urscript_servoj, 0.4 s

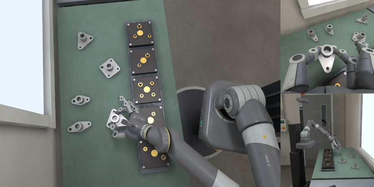R joints -105 65 -81 142 121 23 28, 539 136 145, 77 -20 -61, -25 -97 -1, 31, tips 0 -28 175, 30 95 177, 0 26 178, -30 96 176. Torso joints 780. Camera 424 201 1095, 3 -20 -98, -98 -17 1
servoj([-1.8405, 1.1304, -1.4151, 2.4828, 2.1105, 0.4070, 0.4973])
rq_move(204)
set_thumb([0.000, -0.028, 0.175])
set_index([0.030, 0.095, 0.177])
set_middle([0.000, 0.026, 0.178])
set_ring([-0.030, 0.096, 0.176])
set_torso([0.780])

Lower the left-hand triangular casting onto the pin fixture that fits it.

servoj([-1.8877, 0.7891, -1.2250, 2.4685, 2.2315, -0.2236, 0.7860])
rq_move(229)
set_thumb([0.000, -0.008, 0.168])
set_index([0.030, 0.095, 0.176])
set_middle([0.000, -0.005, 0.164])
set_ring([-0.030, 0.095, 0.176])
set_torso([0.781])
